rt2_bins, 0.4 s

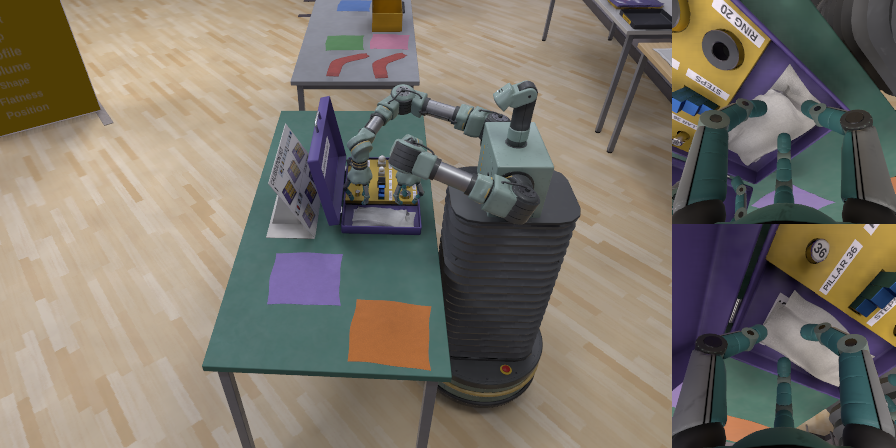R 539 -135 96, 0 0 -100, -100 0 0, 45, tips 0 -30 146, 26 15 147, -27 16 147. L 357 -131 96, 0 0 -100, -94 34 0, 45, tips 0 31 147, 26 -15 146, -26 -15 146. Base. Camera 475 1464 1354, 8 -75 -66, -100 -7 -4

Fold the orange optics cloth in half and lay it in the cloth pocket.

0 128 134 128 127 128 126 165 128 125 128 131 129 128 126 130 128 126 134 128 128 128 130 164 128 131 127 131 127 128 125 126 128 128 128 128
